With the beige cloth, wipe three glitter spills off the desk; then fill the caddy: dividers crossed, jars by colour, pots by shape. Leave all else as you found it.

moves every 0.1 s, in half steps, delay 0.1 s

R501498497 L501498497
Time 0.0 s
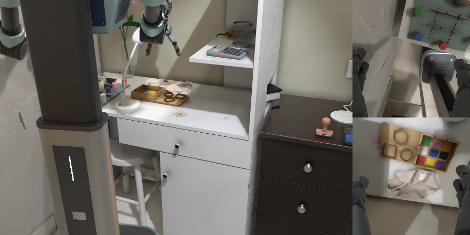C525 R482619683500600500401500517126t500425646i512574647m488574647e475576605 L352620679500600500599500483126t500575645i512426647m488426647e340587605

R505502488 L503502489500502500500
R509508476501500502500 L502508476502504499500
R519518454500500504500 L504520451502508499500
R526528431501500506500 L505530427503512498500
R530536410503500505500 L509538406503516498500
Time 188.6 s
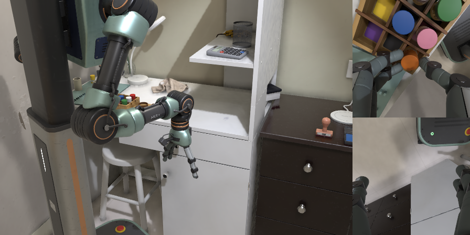C525 R499674523500600500436500577126t500425646i512574647m488574647e443606468 L418663654501600500507500400026t500521646i512478647m488478647e343596626

hold
Lm500500499
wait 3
L500486500
L500472504t500503499i500497500m500497500
L499464529503500501500
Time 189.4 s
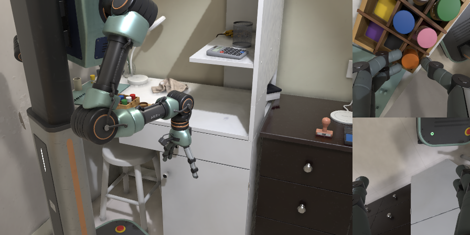C525 R499674523500600500436500577126t500425646i512574647m488574647e443606468 L418660655501600500507500400029t500523646i512478647m488477646e343594629

L498466555504498500500t500503500
L496474584505498501500
L497480604508498502500
L495488612508498502500
L494496615508498502500
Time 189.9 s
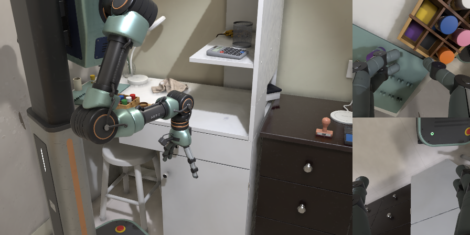C525 R499674523500600500436500577126t500425646i512574647m488574647e443606468 L416654677499600506508506401034t500526646i512475647m488475646e344582645

L490506613507498500500
L489512614
L484516614
L482516611498500501500
L481512605493500500500
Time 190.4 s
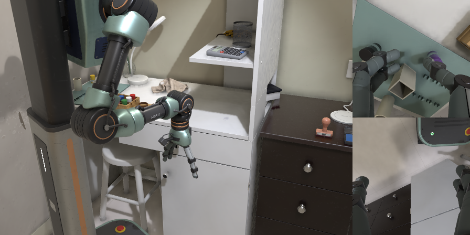C525 R499674523500600500436500577126t500425646i512574647m488574647e443606468 L412658709499600506510506401034t500526646i512475647m488475646e355589649

L483506594490500499500
L487500568490502499500
L492498542
L496498516498500501500
L497498502500500500500
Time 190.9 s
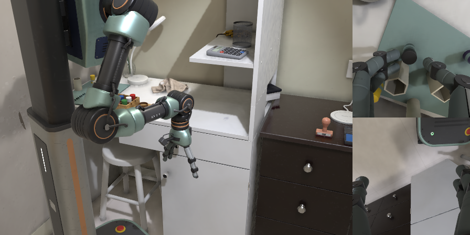C525 R499675523500600500436500577126t500425646i512574647m488574647e443606468 L410659722500600500509500400034t500526646i512475647m488475646e369591655

hold
hold
hold
hold
L502508499
L501518497t500495500i500504500m500504500
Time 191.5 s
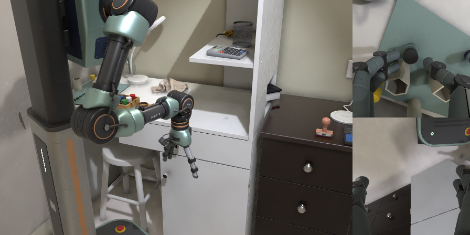C525 R499674523500600500436500577126t500425646i512574647m488574647e443606468 L410659722500600500509500400034t500526646i512475647m488475646e369591655

L501522497i500505500
L501518497t500494500i500505500m500505500
L501510497t500494500i500505500m500505500
Lt500494500i500505500m500504500
Lt500494500i500505500m500505500
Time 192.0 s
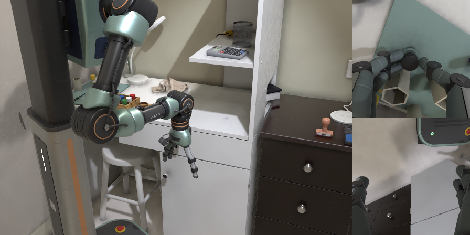C525 R499674523500600500436500577126t500425646i512574647m488574647e443606468 L410664722500600500509500400020t500518646i512482647m488481647e371593654

Lt500499500i500501500m500501500
Lt500495498i500503499m500504499
Lt500491496i500506498m500507498
Lt500488495i500509497m500509497
hold
L499496498t500489496i500509497m500510497
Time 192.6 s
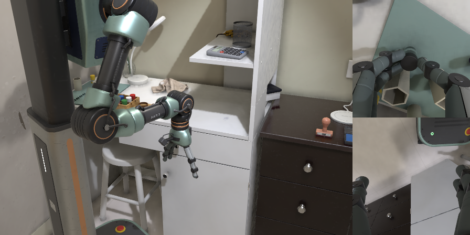C525 R499674523500600500436500577126t500425646i512574647m488574647e443606468 L410664722500600500509500400018t500517645i512483647m488481647e371593654

L500488496
L503480489503498501500
L512480470504496500500
L521482446504494500500
L531482419506492499500
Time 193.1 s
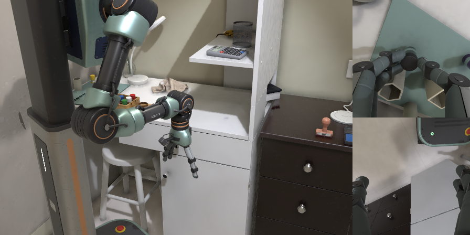C525 R499674523500600500436500577126t500425646i512574647m488574647e443606468 L412660717500600502511502401018t500517645i512483647m488481647e365592652

L540478402506490499500
L541472392503490498500
L535468391501488497500
L525466390498488497500
L516468386496486498500
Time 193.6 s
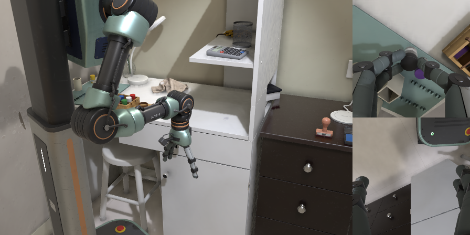C525 R499675523500600500436500577126t500425646i512574647m488574647e443606468 L421654690501600506521505402018t500517645i512483647m488481647e353590645

L507476386495486499500
L501484388493486500500
L497494404494488501500
L496502423494490501500
L498514454
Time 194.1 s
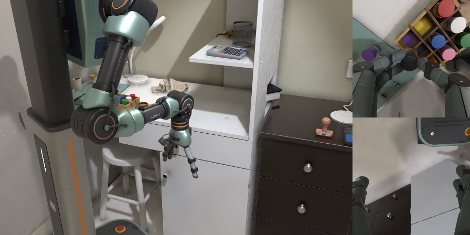C525 R499674523500600500436500577126t500425646i512574647m488574647e443606468 L422651665501600502532501405017t500517645i512483647m488481647e346589640

L499522479
L499518494
hold
hold
hold
L502508499
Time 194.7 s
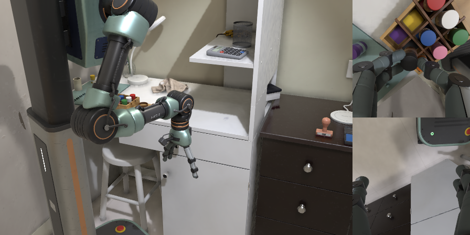C525 R499674523500600500436500577126t500425646i512574647m488574647e443606468 L422654662501600501532501405017t500517645i512483647m488481647e346593636

L502520499
L502528499
L500528500
L500526500
L499522498t500492497i500507497m500508497
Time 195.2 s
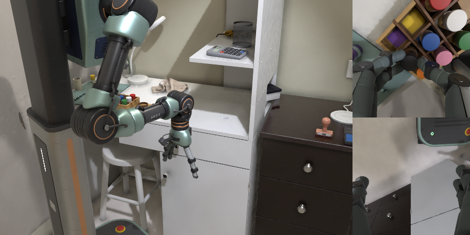C525 R499674523500600500436500577126t500425646i512574647m488574647e443606468 L422661662501600501532500405017t500517645i512483647m488481647e349599630

L499512498t500497499i500502499m500503499
L501504497t500501500i500499500m500499500
Lt500502500i500498500m500498500
Lt500503500i500497500m500497500
Lt500503500i500496500m500496500
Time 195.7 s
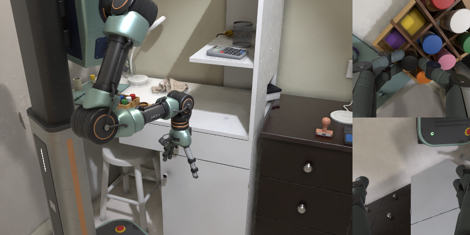C525 R499674523500600500436500577126t500425646i512574647m488574647e443606468 L422663662501600501532500405022t500520646i512481647m488479647e350600628

Lt500503500
Lm500499500
Lm500501500
Lt500501500
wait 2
L498486501
L497474502501500502500t500503500i500497500m500497500
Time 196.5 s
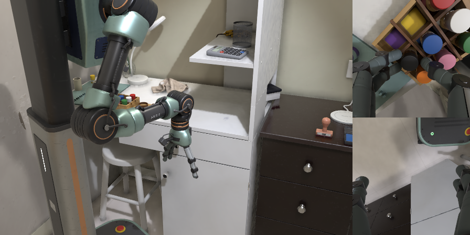C525 R499674523500600500436500577126t500425646i512574647m488574647e443606468 L422661663501600501532501405028t500523646i512478647m488478647e349599629

L487468513501502506500
L473468530501504509500
L455468550499506514500
L442470563500508519500
L435472574501508521500
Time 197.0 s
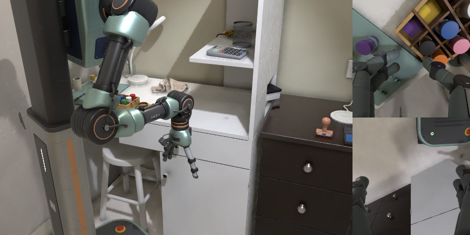C525 R499674523500600500436500577126t500425646i512574647m488574647e443606468 L413654672491600501528504404034t500526646i512475647m488475647e345586642

L430478579501508521500
L429486580500508519500
L428492582499508517500
L429504584500508512500
L431514583501506506500
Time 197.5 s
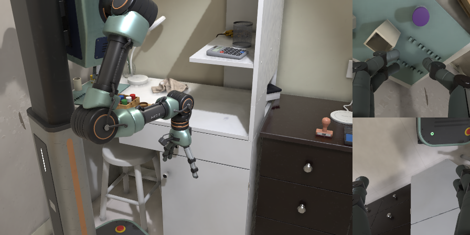C525 R499674523500600500436500577126t500425646i512574647m488574647e443606468 L395652693476597502520507402034t500526646i512475647m488475647e344570653

L433522586502504499500
L441526589502500492500
L451524597504496484500
L462516600504492479500
L479504598504488479500
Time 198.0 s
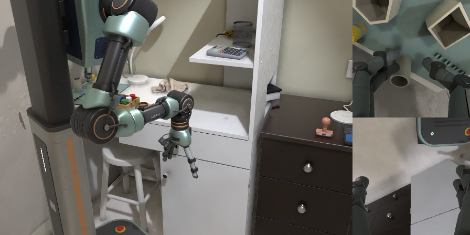C525 R499674523500600500436500577126t500425646i512574647m488574647e443606468 L380658717485599503522506403034t500526646i512475647m488475647e346572654

L493498597501486478500
L504496586499486482500
L510494576499488487500
L512498551498492492500
L508504530500496496500
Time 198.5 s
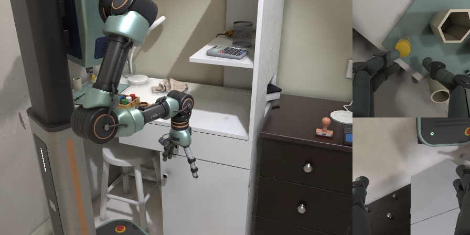C525 R499674523500600500436500577126t500425646i512574647m488574647e443606468 L380658738499600500533500406034t500526646i512475647m488475647e367581661

L505506513
hold
hold
L501496497500498500500
hold
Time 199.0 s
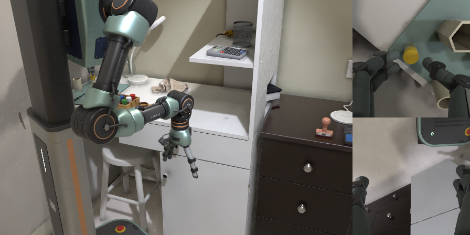C525 R499674523500600500436500577126t500425646i512574647m488574647e443606468 L381659740500600500534500406034t500526646i512475647m488475647e371581663

L501500497
L501510497
L501518497t500494500i500506500m500506500
L501522497
L501516497t500494500i500506500m500506500
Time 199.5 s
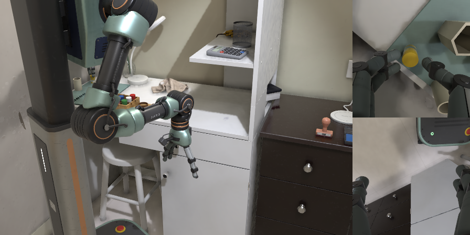C525 R499674523500600500436500577126t500425646i512574647m488574647e443606468 L381662740500600500535500406026t500522646i512479647m488479647e374582664

L501508497t500494500i500506500m500506500
Lt500494500i500506500m500506500
Lt500499500i500506500m500501500
Lt500496498i500503498m500504498
Lt500491496i500505497m500507497
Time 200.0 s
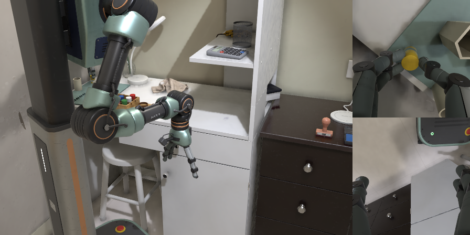C525 R499674523500600500436500577126t500425646i512574647m488574647e443606468 L381664740500600500535500406019t500519646i512484647m488482647e375582664

Lt500487495i500507497m500509497
Li500508497
Lm500509497
hold
hold
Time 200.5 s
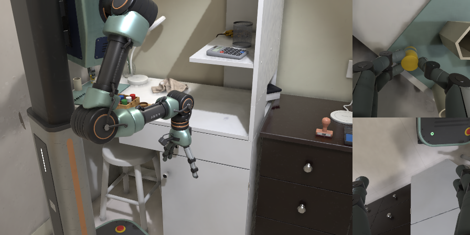C525 R499674523500600500436500577126t500425646i512574647m488574647e443606468 L381664740500600500535500406018t500517645i512483646m488482647e375582664

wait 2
L502486499
L503478501502498499500
L511474507504496495500
L522478513507492489500
L541480522511488479500
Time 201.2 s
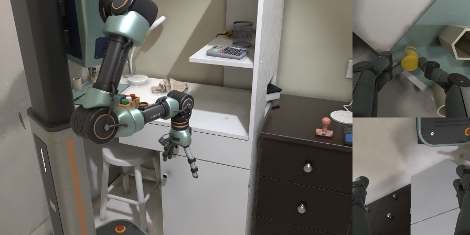C525 R499674523500600500436500577126t500425646i512574647m488574647e443606468 L384660742504600503537501407018t500517645i512483646m488482647e373581663

L555486523513486476500
L571492509512488477500
L578498486510490482500
L578500456509496488500
L576500432507502491500
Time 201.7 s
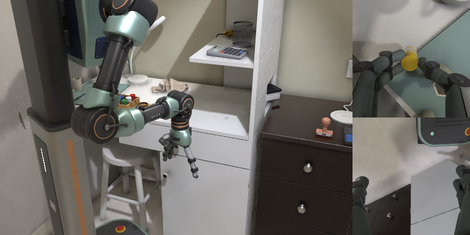C525 R499675523500600500436500577126t500425646i512574647m488574647e443606468 L402659742520597513546503411018t500517645i512483646m488482647e368585659

L568500415503506498500
L560498406501506502500
L555496397499506505500
L548492397497506507500
L543488396495506508500
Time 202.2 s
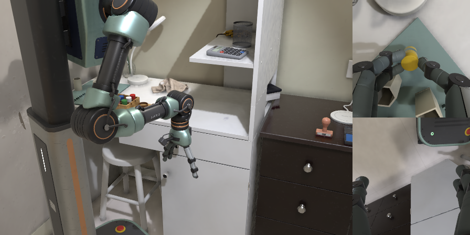C525 R499674523500600500436500577126t500425646i512574647m488574647e443606468 L418658715518598513541505409018t500517645i512483646m488482647e356587651

L538484396495506508500
L537480394494506510500
L535478395493506511500
L535478395490506511500
L535478395492506510500
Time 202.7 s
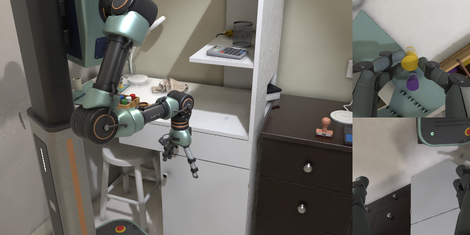C525 R499674523500600500436500577126t500425646i512574647m488574647e443606468 L427654691510599508537503407018t500517645i512483646m488482647e354592645

L534478396493504511500
L531482400491504512500
L527488416492504510500
L521498434494504506500
L512512458496502505500
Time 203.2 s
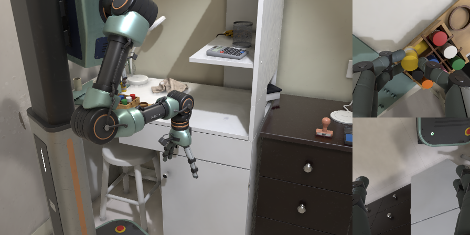C525 R499675523500600500436500577126t500425646i512574647m488574647e443606468 L435651667502600501533501406018t500517645i512483646m488482647e363606632

L505520481
L501516495
hold
hold
hold
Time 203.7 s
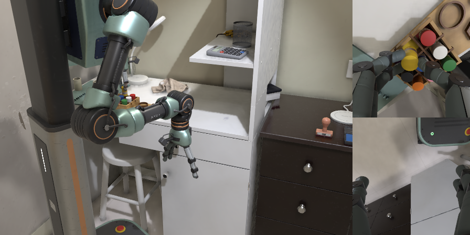C525 R499675523500600500436500577126t500425646i512574647m488574647e443606468 L435654666501600500533500406018t500517645i512483646m488482647e366609628

hold
hold
L500500500
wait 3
L500508500
L500520500
L499528498
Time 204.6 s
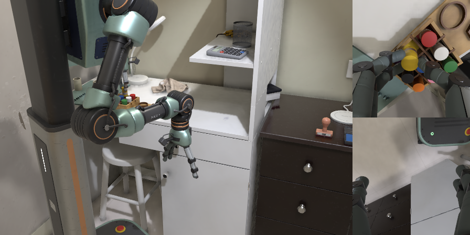C525 R499675523500600500436500577126t500425646i512574647m488574647e443606468 L435657666501600500533500406018t500517645i512483646m488482647e367610627

L501530497
L499528498501500502500
L499522498t500492497i500506498m500507498
L499510498t500497499i500502499m500502499
Lt500501500i500499500m500499500
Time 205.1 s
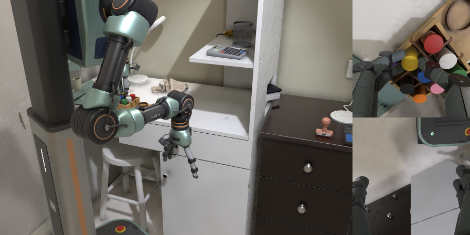C525 R499675523500600500436500577126t500425646i512574647m488574647e443606468 L435663666500600501533501406019t500518646i512483647m488482647e368612624

Lt500502500i500498500m500498500
L500500500t500503500i500497500m500497500
Lt500504500i500496500m500496500
Lt500503500m500497500
Lm500499500
hold
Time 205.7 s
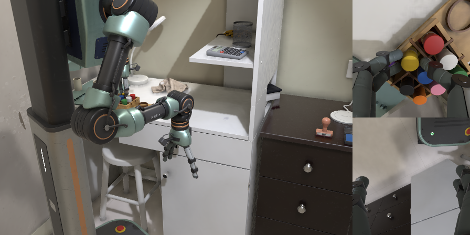C525 R499675523500600500436500577126t500425646i512574647m488574647e443606468 L435663666500600501533501406028t500523646i512478647m488477647e368612623

L499498498
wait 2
L499486498
L497474502t500503500i500497500m500497500
L485468514
L469470530
L449474547
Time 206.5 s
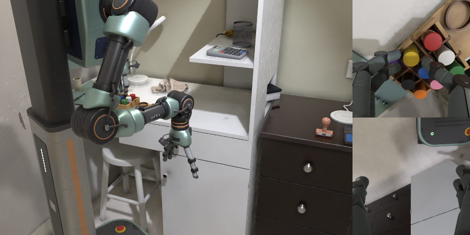C525 R499675523500600500436500577126t500425646i512574647m488574647e443606468 L432657669500600501533501406033t500526646i512475647m488475647e363607630

L438480560499498498500
L429488568
L427494569
L436500561500498500500
L451506547
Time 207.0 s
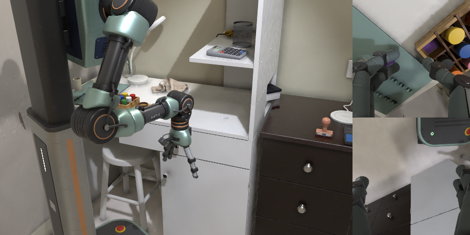C525 R499674523500600500436500577126t500425646i512574647m488574647e443606468 L416655684500600500534500406034t500526646i512475647m488475647e347582647

L471514526
L486518511
L497512502
hold
hold
